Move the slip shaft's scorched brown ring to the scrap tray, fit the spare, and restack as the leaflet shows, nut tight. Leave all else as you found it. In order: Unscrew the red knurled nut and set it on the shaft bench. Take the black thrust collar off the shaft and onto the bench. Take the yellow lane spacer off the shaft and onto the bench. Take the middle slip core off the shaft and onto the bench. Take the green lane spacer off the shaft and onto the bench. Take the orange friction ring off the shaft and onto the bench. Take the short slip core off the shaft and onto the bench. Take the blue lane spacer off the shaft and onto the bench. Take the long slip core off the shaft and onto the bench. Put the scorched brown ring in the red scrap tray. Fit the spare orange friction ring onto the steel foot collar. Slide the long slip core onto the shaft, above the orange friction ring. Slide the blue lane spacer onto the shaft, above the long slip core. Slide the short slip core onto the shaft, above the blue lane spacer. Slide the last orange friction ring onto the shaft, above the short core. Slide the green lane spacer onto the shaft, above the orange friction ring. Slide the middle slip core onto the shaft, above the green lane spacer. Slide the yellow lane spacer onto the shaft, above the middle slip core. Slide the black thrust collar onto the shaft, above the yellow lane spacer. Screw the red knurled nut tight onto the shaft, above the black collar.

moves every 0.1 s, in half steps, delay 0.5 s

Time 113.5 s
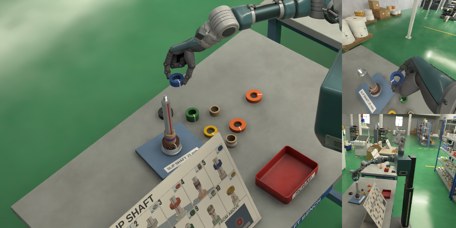C547 R478793561474586457414500552024t516520624i516573625m507545562r490543556l478542551e590758596

R522590560502512500500
R517594543502510500500
R510594525t500513498i501488498
R505574510t500504499i500496499
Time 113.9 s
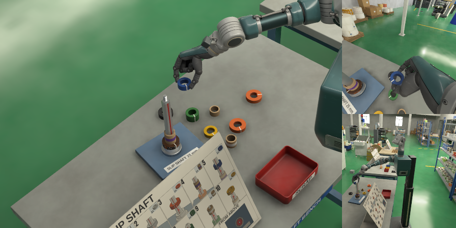C547 R482812576470587460420500560024t516520624i516573625m507545562r490543556l478542551e598763595

R502548502t500499500i500501500
R502522496t500499500
R502506496t500498500i500501500
R502502496500502500500t500498500i500502500
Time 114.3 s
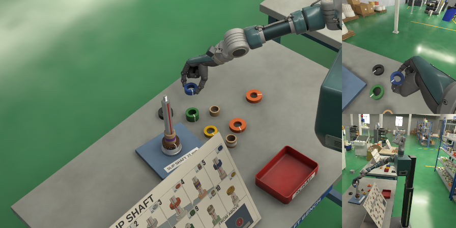C547 R487831589467587462425501567024t515520624i516573625m507545562r490543556l478542551e601767592

R500500498t500494500i500506500m500500502r500499501l500499501
Rt500491500i500509500m500499506r501497503l500500503
Rt500491500i500510500m500498507r500499506l500499504
Rt499494499i499508500m500499507r500499504l501497504
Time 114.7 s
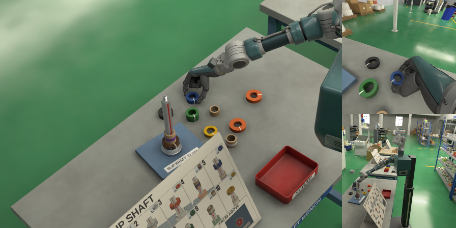C547 R487843590467587463426500567027t515518624i515575625m507545562r490543556l478542551e599772590

R500494496t499499500m500500505l501498504
R500470494t499502500m500501504r500500502l501499504
R497444490500498500500t500505500i500498500r500500505
R490434467500492500500t500505500i500495500e501470516
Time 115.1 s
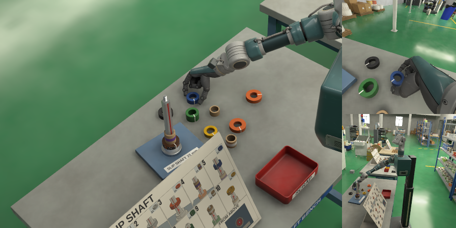C547 R487843591466586463426500568034t516513624i516580625m507544565r490541557l478541552e599773590

R482444439500484500500t500504500i500494500l500500501e489478511
R474454412500478500500t500504500i500494500e478490505
R470462398500474500500t500499500i500498500e468498500
R469464394500472500500t501505500i501494500m500500499r500500499l501500499e462500498
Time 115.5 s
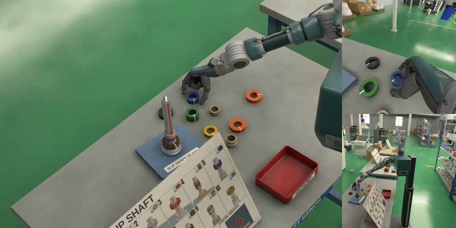C547 R487841590466587463426501568042t515509624i515587625m507543573r490540562l479539558e600772590

R469464394500474500500t500501500i500498500m499500500r500501500l501500500e456502493
R467468394500474500500t500504500i500495500r500500499e451506489
R467474396500476500500t500499500i500501500r500500501e447508487
R470486410500486500500i500501500e451514483
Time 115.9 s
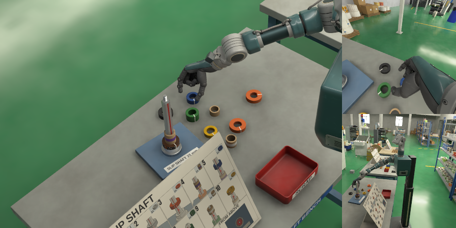C547 R484829579470587460420500560033t515514624i515581625m507544574r490540566l478539560e598768592

R476494430
R489500459
hold
hold
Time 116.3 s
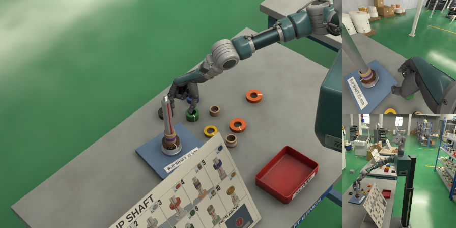C547 R477822557478587455410500543029t515517624i515577625m506544574r490540566l479539559e589769590

R500498500
hold
hold
hold
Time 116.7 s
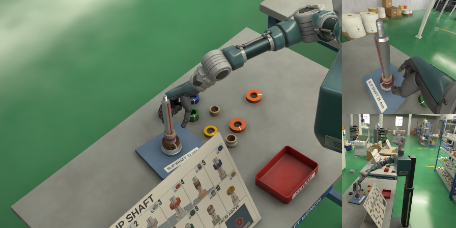C547 R472821542482587454407500538030t515516624i515578625m506544574r490540566l479539560e581772587

R500498498
hold
hold
hold
R493506480
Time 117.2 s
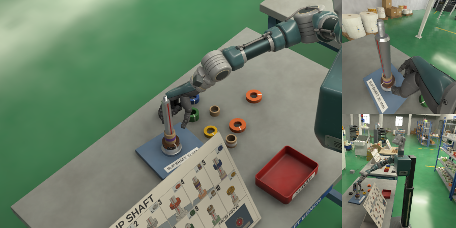C547 R472821542481587454407500538030t515516624i515578625m506544574r490540566l479539560e581772587

R486510463
R485512459
R488510465t500503500i500498500
R493508478t500508500i500492500
R499504488t500512500i500489500
Rt500511500i500489500
Rt500502499i500498499r500500499
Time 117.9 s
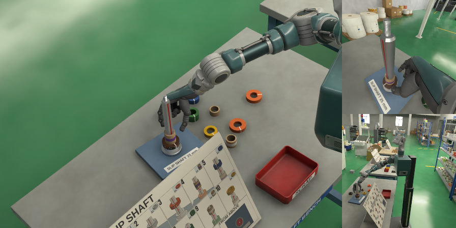C547 R471822539481587454407500538030t515516624i515578625m506544574r490540566l479539560e578774585

Rt501507498i501492498m501500498r500500497l500500498
Rt501513496i502486496m501500497l500500497
Rt502514496m500500497r500500497
Rt501516496i502484496m500500497r500500497l501500497
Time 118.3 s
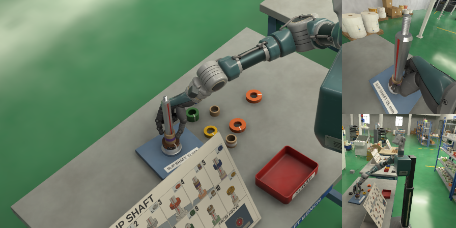C547 R469824534481587454407500538020t515523624i515571625m506544574r490540566l479539560e576776582

Rm500500497r500500497
Rm500500497r500500497l501501498
Rm500500497r500500497l500500498
hold
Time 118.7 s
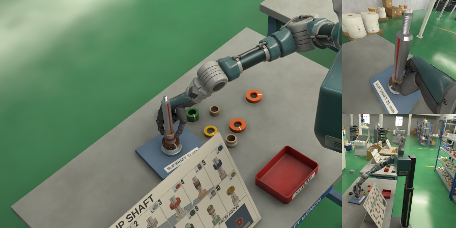C547 R469824534481587454407500538016t515525624i516568625m507544571r490540564l479539557e576776582

Rm500500497r500501498l500500498
hold
R500498498
R500490498m500501498r499501499l500501499
R500478498
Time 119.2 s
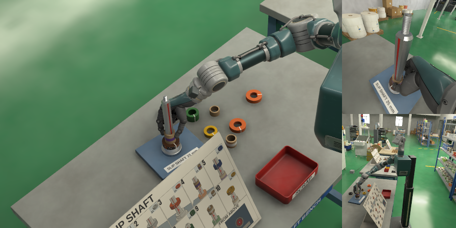C547 R469824534481587454407500538016t515525624i516568625m507544566r490540559l479539553e576776582

R500454498
R500432498r500501499l500501499e493468518
R500410498e491458521
R500394498e487454521
R500386498e485452519
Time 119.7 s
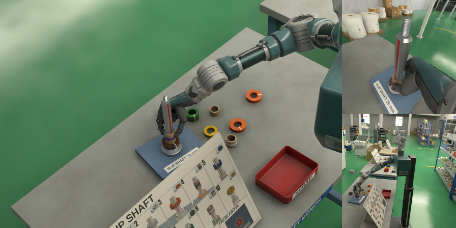C547 R469822534481587454407500538016t515525624i516568625m507545563r490541557l479540552e576776582

R500386498e481450517
R500386498e481450515
R500388498e479450513
R498404498
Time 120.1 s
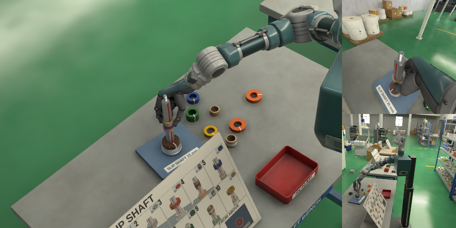C547 R469807534481587454408500538017t515525624i516568625m507545563r490542556l478541551e575771585

R498428496
R500460496500498500500
hold
hold
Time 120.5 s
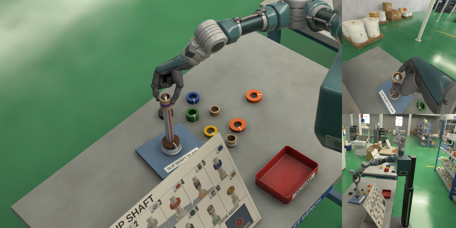C547 R469783534481587454408500538017t515525624i516567625m507545563r490542556l478541551e571760589

hold
hold
hold
hold
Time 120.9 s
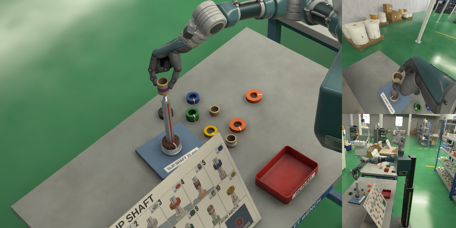C547 R469771534481587454407500537017t515525624i516568625m506545563r490542556l478541551e568754590

R502500496
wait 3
R485504521500502500500
R467514548
R458536563500504500500
R458560563
R467584552502504500500e503526492
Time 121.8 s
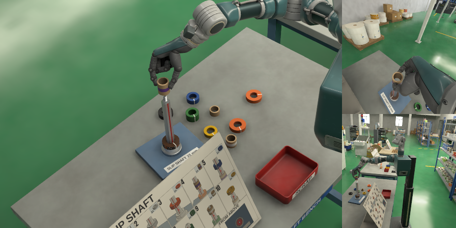C547 R469771534481586453407500537017t515525624i516568625m507545563r490542556l478541551e568754590

R474596538502506500500e505530490
R480602533
R480604531500504502500
R480604529500504502500
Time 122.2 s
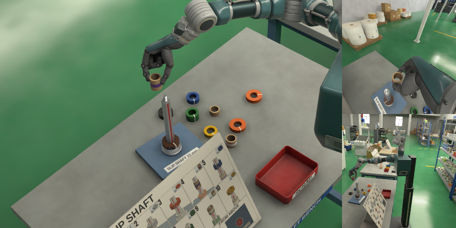C547 R462776545481586454408501539017t515525624i516568625m507545563r490542556l478541551e568755590

R480604529500506502500
R482604529
R484604527502504500500e482530471
R487602519502504500500e478528469
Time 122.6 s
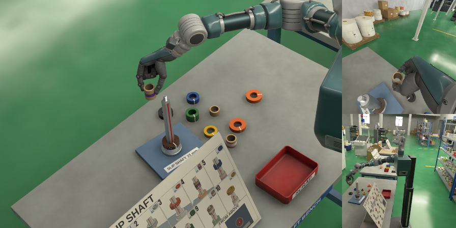C547 R456797554480587454409501541017t515525624i516568625m507545563r490542556l478541551e568761588

R491598509t501513497i501489497r500501500
R498576502t500504499i500496499
R500548500t500499500i500501500r500499500
R502522498r500499500
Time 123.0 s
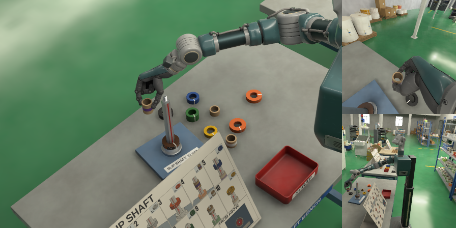C547 R451819561478586454410500544017t515525624i516568625m507545563r490542556l478541551e567770582

Rt500498500i500501500
Rt500498500i500502500
Rt500494500i500506500m500499502r500500501l500499501
Rt500494500i500507500m500499506r500498503
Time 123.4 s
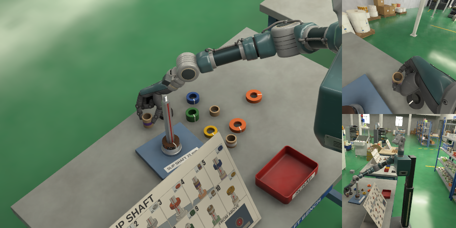C547 R450837563478586455411501545017t515525624i515568625m507545563r490543556l478541551e563776576

Rm500498507r500499506l501498505
R500496496m500499507l501499504
Rm500500505r500500503
Rm500501504r500500502l500501503
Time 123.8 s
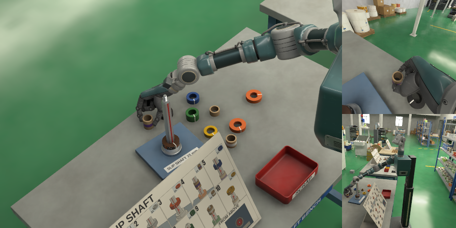C547 R450840563477587455411500545021t515522624i515571625m507545563r490542556l478541551e563777575

Rr500500502
Rr500500502l500500502
Rr500500502l500500501
R502482496r500500502
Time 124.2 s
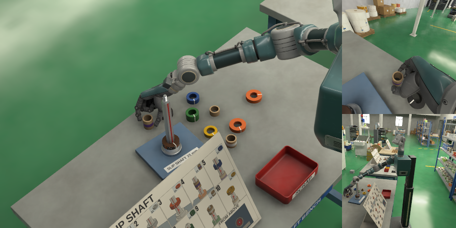C547 R450839563477587455411500545029t515516624i515577625m507543571r490541562l479539555e563777575

R502454496l500500501
R517440491t500494500i500506500
R537450480500496500500t500490500i500510500
R562468466500494500500i500509500l501499501
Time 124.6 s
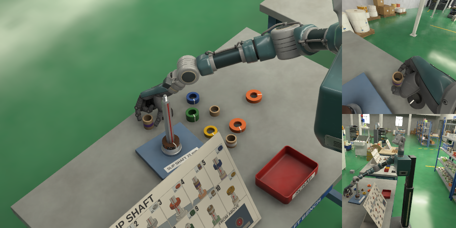C547 R450839563477587455411500545030t515516624i515577625m506544574r490540564l478540558e563777575

R585484455500492500500e570498535
R590494446500490500500
R578498441498490500500
R550500437
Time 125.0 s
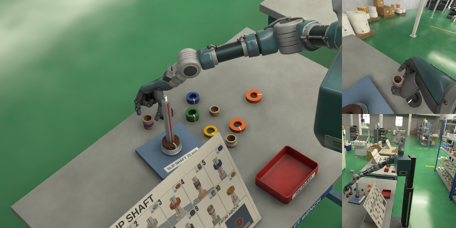C547 R452831562477587455411500545034t515513624i515581625m506544574r490540566l478540559e565775578

R516504437500496498500
R497504450
R496502474
R500500494
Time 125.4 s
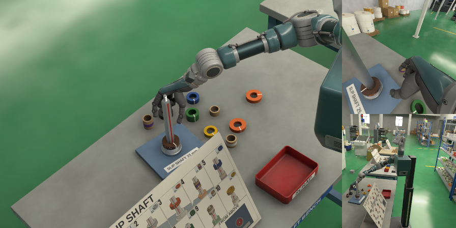C547 R469827553480587455408499540045t515506624i515588625m506544574r490540566l479539560e579774585

hold
hold
hold
hold
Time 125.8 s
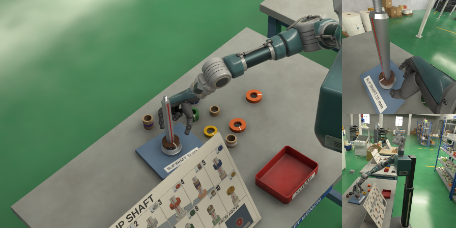C547 R472828542481587454407500538045t515506624i515588625m506544574r490540566l479539560e582778583

R500500498
hold
R500500498
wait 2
R493506480
R486514463
R485516457
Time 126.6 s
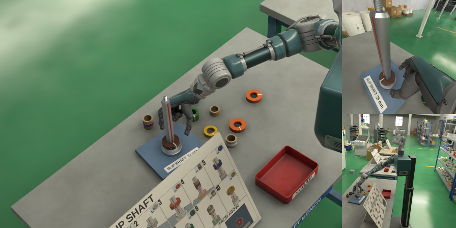C547 R472828542481587454407500538045t515506624i515588625m506544574r490540566l479539560e582778583

R488512465t500505500i500496500
R493508478t500510500i500491500
R497504490t500513500i500487500
Rt500504500i500497500
Rt501507500i501494500m500500498r500500498l500500498
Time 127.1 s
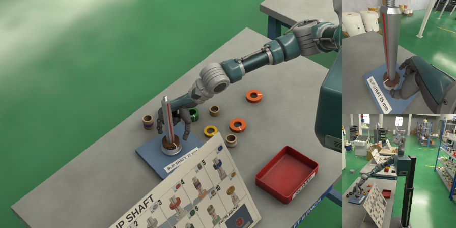C547 R471830539481587454407500538045t515506624i515588625m506544574r490540566l479539560e580780581

Rt501514499i501488499m500500497r500500497l500500497
Rt501517498i501486498m500500497r500500497l501500497
Rt501520497i501483497m500500497r500500497l501501497
Rm500500497r500500497
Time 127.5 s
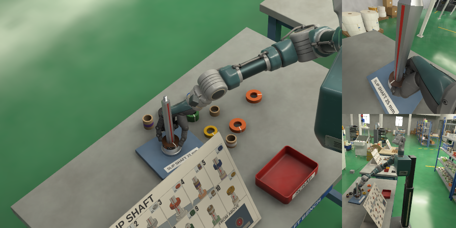C547 R469832534481587454407500538033t515514624i515579625m506544574r490540566l479539560e577783578

Rm500500497r500500497l500500498
Rm500500497r500500497l500500498
hold
Rm500500497r500501497l500501498
hold
